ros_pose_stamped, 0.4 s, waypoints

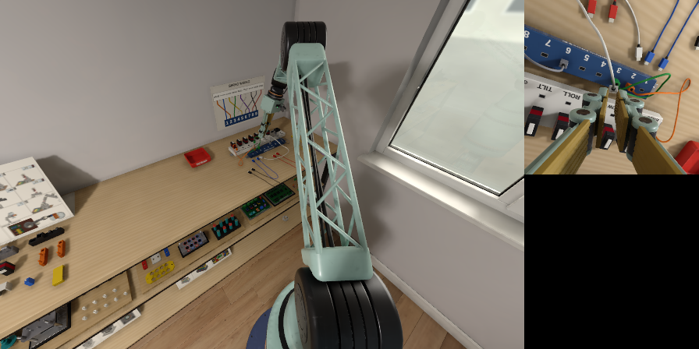R 894 -476 127, 12 27 -95, -29 93 23, 11. Base. Camera 46 160 752, 59 -44 -68, -60 -80 0
pose: {position: {x: 0.8943, y: -0.4755, z: 0.1272}, orientation: {x: -0.135, y: 0.979, z: 0.128, w: 0.080}}
gripper: {position: 0.0107}
base: {forward: 0.0000, left: 0.0000, turn_left: 0.000}

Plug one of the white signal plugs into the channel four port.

pose: {position: {x: 0.9119, y: -0.4785, z: 0.1047}, orientation: {x: -0.036, y: 0.991, z: 0.033, w: -0.124}}
gripper: {position: 0.0000}
base: {forward: 0.0000, left: -0.0001, turn_left: 0.000}
